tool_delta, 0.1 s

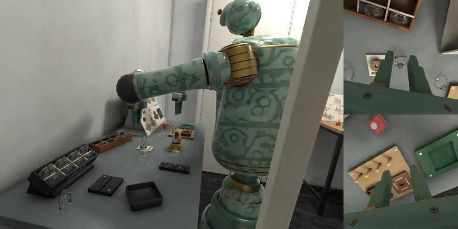R 57 228 1143, 1 100 0, 45 0 89, 30. L -152 242 881, -1 100 1, 40 0 92, 24. Base. Camera 343, 2 21 98, 100 -8 0

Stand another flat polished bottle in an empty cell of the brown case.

R500500500 L468509510500498509506 B500500500
